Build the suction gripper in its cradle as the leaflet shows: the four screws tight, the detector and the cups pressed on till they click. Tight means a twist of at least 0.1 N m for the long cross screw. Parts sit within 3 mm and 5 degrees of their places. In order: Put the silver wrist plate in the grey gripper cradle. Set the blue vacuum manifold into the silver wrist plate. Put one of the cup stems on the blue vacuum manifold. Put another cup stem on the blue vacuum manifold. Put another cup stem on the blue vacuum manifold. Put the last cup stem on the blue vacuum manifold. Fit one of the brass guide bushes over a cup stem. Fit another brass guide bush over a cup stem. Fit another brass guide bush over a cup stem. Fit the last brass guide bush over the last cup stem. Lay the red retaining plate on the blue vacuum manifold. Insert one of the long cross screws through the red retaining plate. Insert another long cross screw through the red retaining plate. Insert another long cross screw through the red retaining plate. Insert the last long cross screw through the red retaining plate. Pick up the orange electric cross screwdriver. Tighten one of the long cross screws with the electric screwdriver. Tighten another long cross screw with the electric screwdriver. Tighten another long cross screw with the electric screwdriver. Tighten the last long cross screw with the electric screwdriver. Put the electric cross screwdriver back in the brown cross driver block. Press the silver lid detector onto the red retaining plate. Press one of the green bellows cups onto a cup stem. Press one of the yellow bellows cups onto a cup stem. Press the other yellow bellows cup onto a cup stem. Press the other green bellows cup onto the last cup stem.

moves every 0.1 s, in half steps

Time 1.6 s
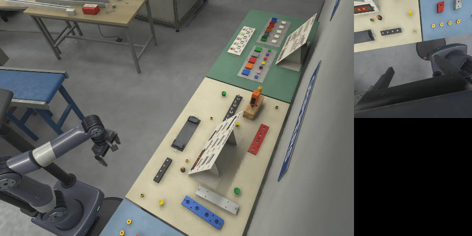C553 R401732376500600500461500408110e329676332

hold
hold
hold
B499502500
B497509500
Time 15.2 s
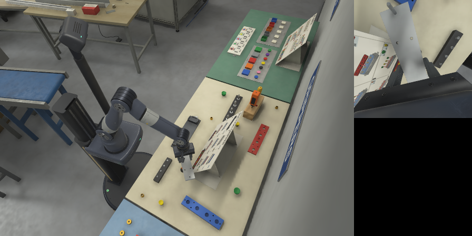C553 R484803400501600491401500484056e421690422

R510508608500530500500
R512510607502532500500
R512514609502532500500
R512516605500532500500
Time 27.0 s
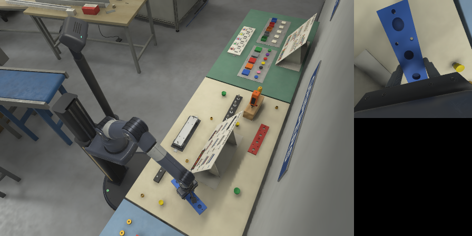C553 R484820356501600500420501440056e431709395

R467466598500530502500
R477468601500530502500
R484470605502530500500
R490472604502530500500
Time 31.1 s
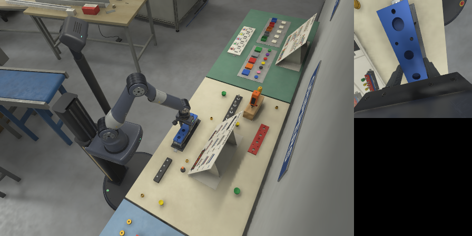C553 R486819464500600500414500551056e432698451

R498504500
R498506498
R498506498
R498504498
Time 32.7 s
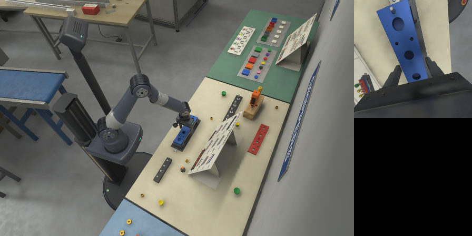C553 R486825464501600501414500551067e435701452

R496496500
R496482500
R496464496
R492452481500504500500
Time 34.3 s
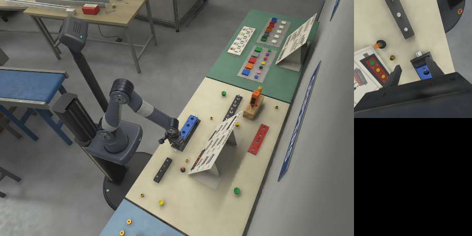C553 R469813426500600501424500565067e418687432

hold
hold
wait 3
B503505504
B507513512
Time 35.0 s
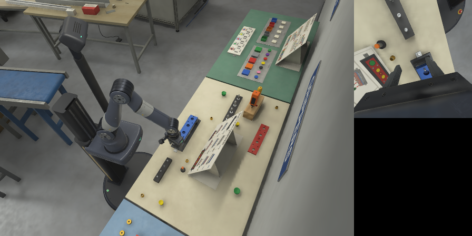C553 R470812427500600501423500564067e419687433

B512523521
B516531530
B520540538
B523546543
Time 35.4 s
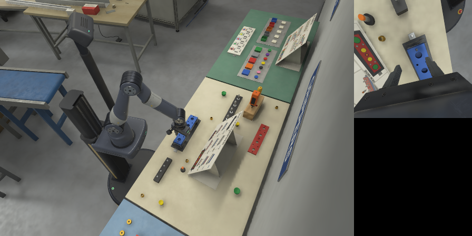C553 R481813446500600501418500558067e430687447

B526552548
B528557553
B529560556
B530562558
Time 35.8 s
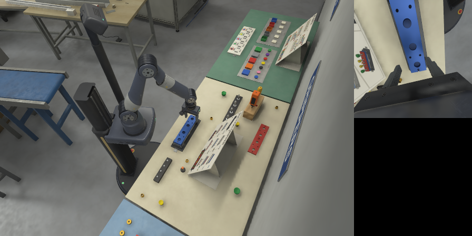C553 R499813483500600501410500544067e448687477

B530561557
B528558555
B527555552
B525550547
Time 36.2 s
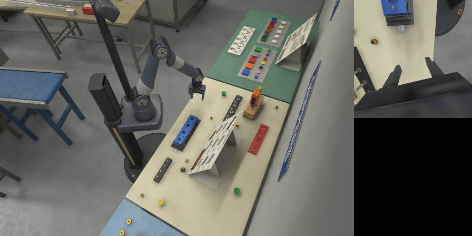C553 R509813521500600500405500530067e461687511

B522544541
B519538535
B515529528
B511520520
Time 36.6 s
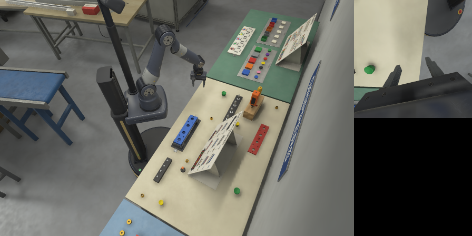C553 R514813555500600500402500518067e466687534

B506511510
B505504505
B513501508
B527501517
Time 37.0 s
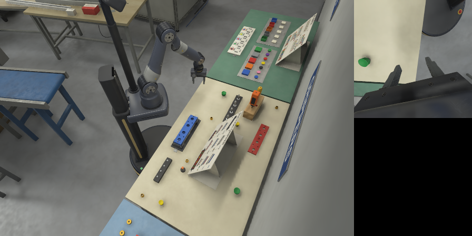C553 R515812560500600501401500515067e469687539

B540503525
B551504532
B558505536
B560505538
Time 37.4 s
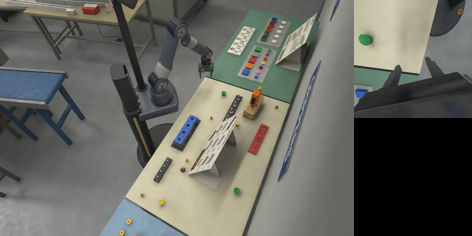C553 R531813575500600501400500506067e487687550

B559505537
B554505534
B547504530
R498498498 B536503523
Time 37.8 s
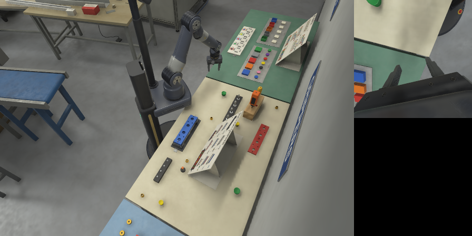C553 R546813592500600500400500497067e506687563

B522502513
hold
hold
hold
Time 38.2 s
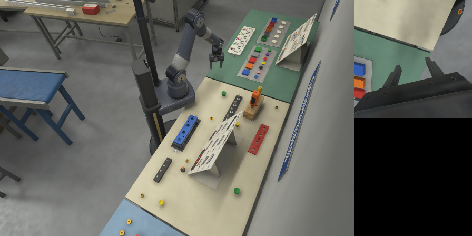C553 R551812598500600500400500494067e510687567

hold
R503488492500498500500
R505476477500492500471
R514472450500482500500
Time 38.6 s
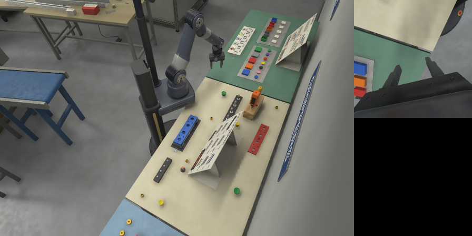C553 R551810596500600500400500491066e509686565

R526472425500474500500
R530478406500470500500
R531484400500466500500
R533490398500464500500
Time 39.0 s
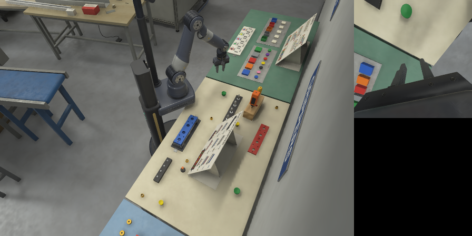C553 R558806578500600501405500470038e508683555

R534494395500464500500
R534498395498466498500
R534502395498466498500
R533504398498464500500
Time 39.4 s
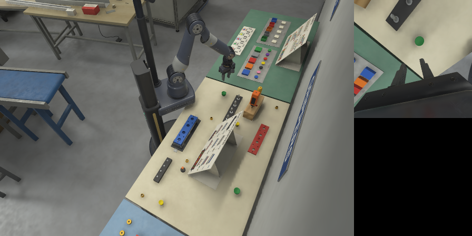C553 R565805556500600501416501446038e510683546

R535506397500464500500
R535510397500466500500
R533514400498466500500
R531520404498466498500
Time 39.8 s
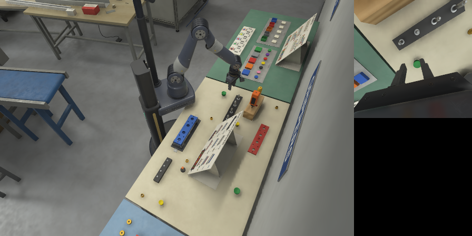C553 R573807534500600501433501426038e517686537

R529522416498470498500
R523526433498476500500
R517528452500484500500
R509528473500490498500
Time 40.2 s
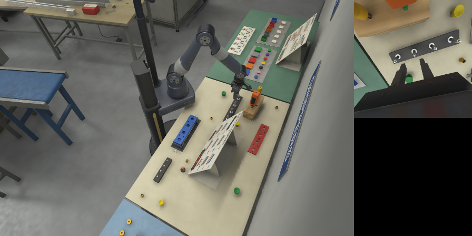C553 R578812519500600501447501415038e524691530

R503526490
R500516498
R498508500
hold
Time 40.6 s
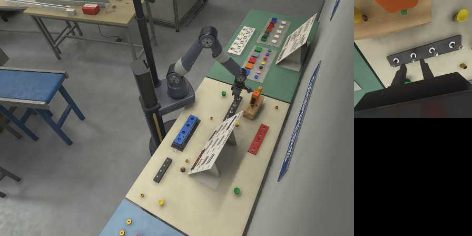C553 R578816517500600501449501414038e526693529

hold
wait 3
R498500502
hold
hold
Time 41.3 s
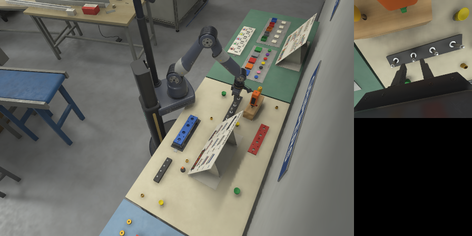C553 R578817518501600500449501414038e526693529

hold
R498510500
R498522500
R498538500
R498548500500500500488
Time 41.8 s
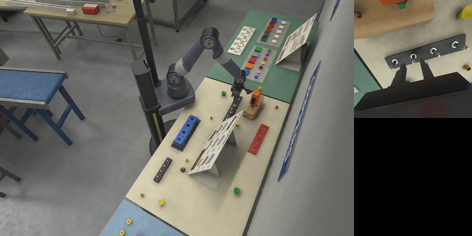C553 R578820518500600500449501414038e529695528

R498548500
R500538500
R500522500
R498512500
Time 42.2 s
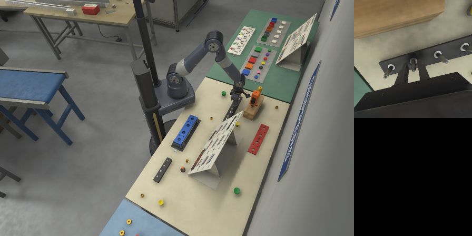C553 R578830518500600500449500414026e535700527

hold
hold
R500498500500500500474
hold
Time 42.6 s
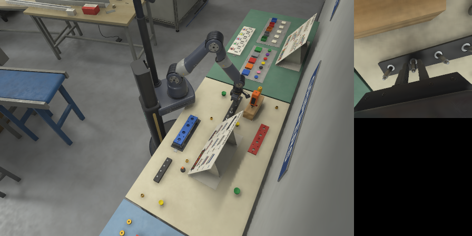C553 R578830518500600500449501414020e535700527

hold
R498500500
hold
hold
R498486500
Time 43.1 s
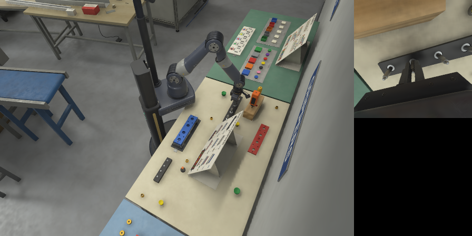C553 R578830518500600500449500414011e535700527

R496470500500498500500
R487456495500492500500
R473450489500484500500
R454450481500474500500
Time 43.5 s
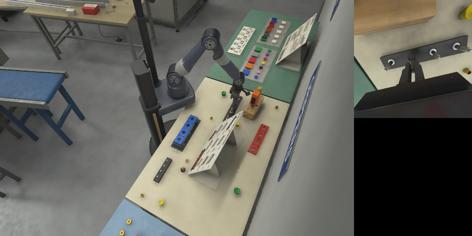C553 R576824517500600500452500412011e529695528

R437456475500468500500
R428464470500466500500
R426470468500464502500
R422474469498464502500
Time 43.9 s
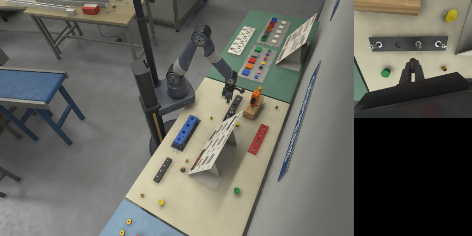C553 R561814511501600501478501402011e515687526

R422478469498464500500
R422480469500466500500
R422484469500466502500
R422486469500464502500
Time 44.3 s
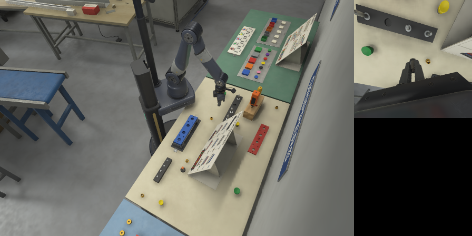C553 R546811505501600500501500400011e503681525

R422488469500464500500
R422490469498464500500
R422492469498464502500
R422494467498464502500
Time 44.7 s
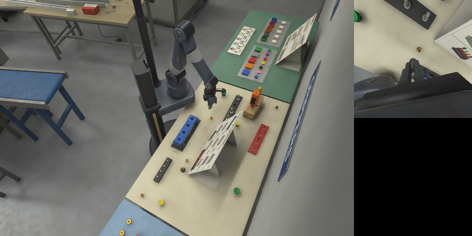C553 R527808497501600500531500405011e492679526

R422494467500464502500
R420498467500464502500
R422502467498466500500
R428506468498468500500
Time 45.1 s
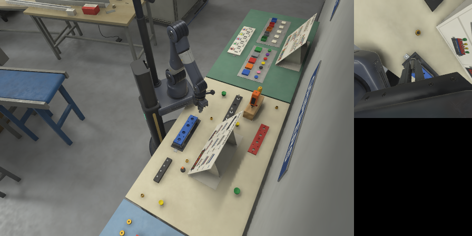C553 R510808490501600500555500416011e484677526

R434510471498470502500
R449518478500476502500
R462526484500484502500
R479528490498492502500
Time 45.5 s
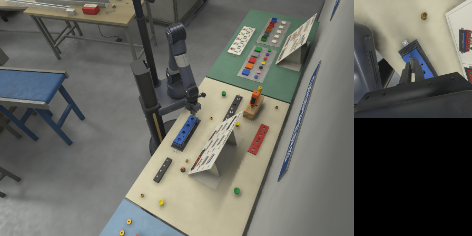C553 R499811486501600500568500427011e483678520

R494524497
R500516500
R502508500500500500500
hold
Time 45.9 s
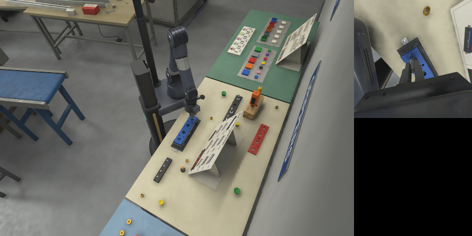C553 R497816485500600499570500428011e485680516

hold
hold
R500500498
R500502498
R500506498
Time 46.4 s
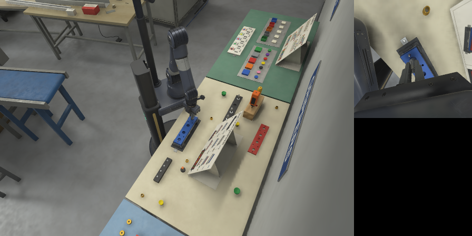C553 R497816484500600499570500428011e485680515

R500508500
R500508500
R500510500
R500510500
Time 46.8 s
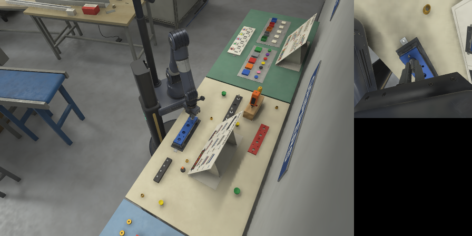C553 R497818484500600499570500428011e486681512

R500510500
R500510500
R500510500
R500506500
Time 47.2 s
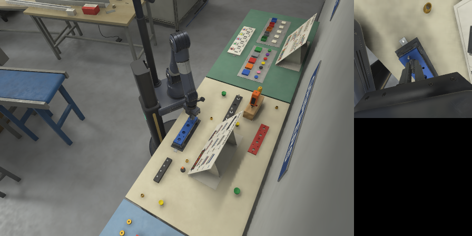C553 R497820484500600499570500428011e487682510

hold
hold
R500500500500500498515
R500500500500500498509
R500502502500500500500
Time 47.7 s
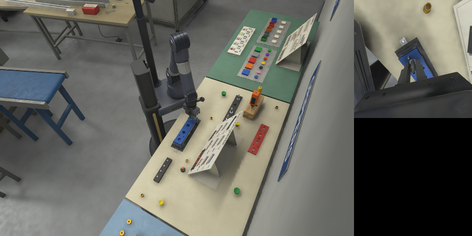C553 R497820484501600499570499428020e487682509

hold
R500492500
R500476500
R500462500
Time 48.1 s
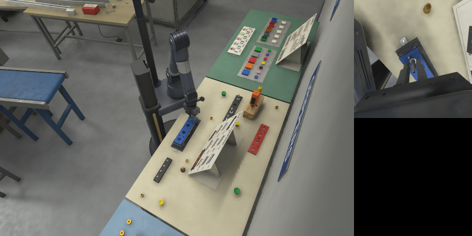C553 R497818484500600499570499428020e486681512

R500452500
R513452507500504500518
R532456518500512500500
R554466530502520500500
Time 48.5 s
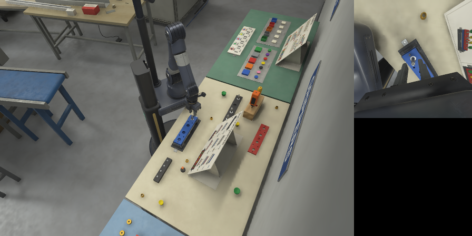C553 R500809486500600499567499426034e482677525

R571476538502528500500
R581484541500534500500
R586488545500536500500
R586492547502536500500
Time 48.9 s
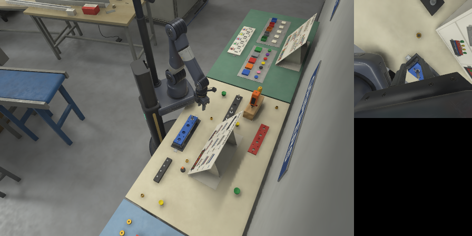C553 R517804495500600499548499412038e484677530

R586496547502536498500
R586498545502536498500
R586500545502536498500
R586502545502536498500
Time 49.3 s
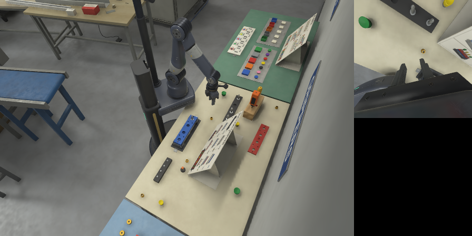C553 R535803505500600500523500403038e491678530

R586504547502536500500
R586504547500536500500
R586506547500536498500
R586508545502536498500
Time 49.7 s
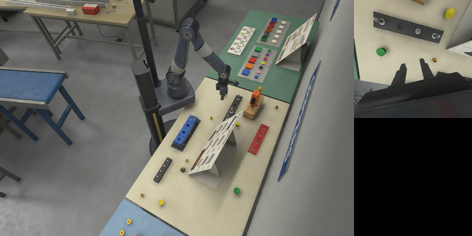C553 R551804514500600499499499400038e502680531

R586510545502536498500
R586514545502536500500
R584516545502536500500
R579518541500534498500
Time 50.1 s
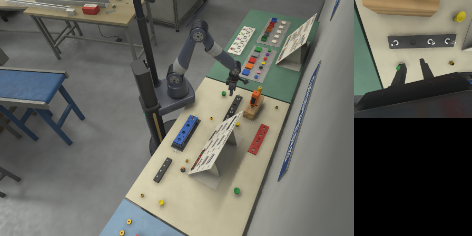C553 R571806524500600500470500405038e516686533

R573520540500532498500
R560524533500526498500
R545528523502518498500
R530528515502512498500
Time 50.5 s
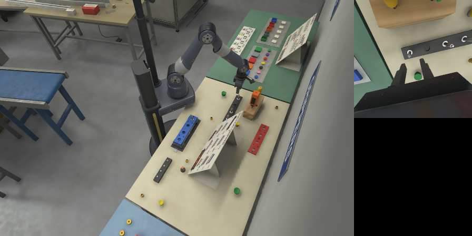C553 R585812532501600500452500412038e527692536

R513524507
R502518502500502500500
R500512500
hold
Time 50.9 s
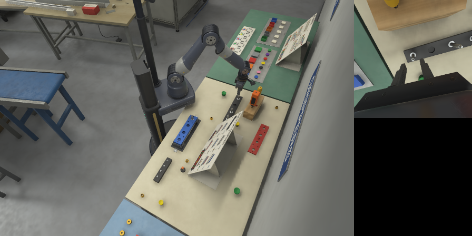C553 R587816533500600500449500414038e530695537

hold
hold
hold
R498510498
R496524498
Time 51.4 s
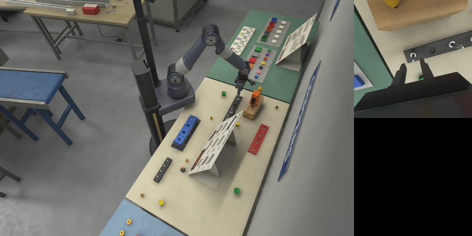C553 R587817533501600500449501414038e531695536

R498542500
R500550500500500500488
R500548500
R498538500
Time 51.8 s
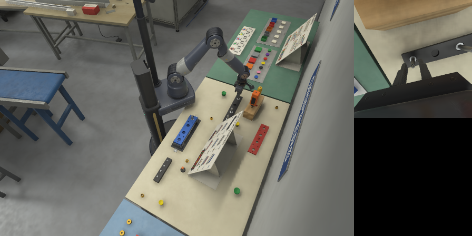C553 R587826533500600500449500414032e537701536

R498524500
R498512500
R498506498
hold
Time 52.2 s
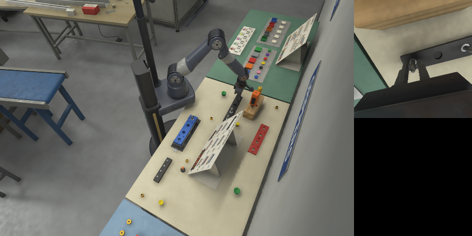C553 R587831533500600500449500414026e539703536

hold
R500498500500500498474
hold
R498498500500500500500
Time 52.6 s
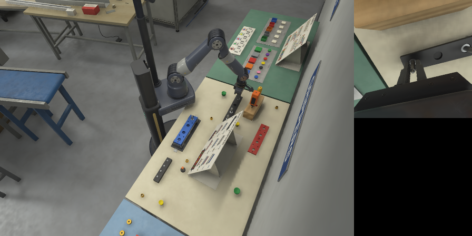C553 R587831533501600500449501414017e539703536

hold
hold
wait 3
R500484500
R498470498
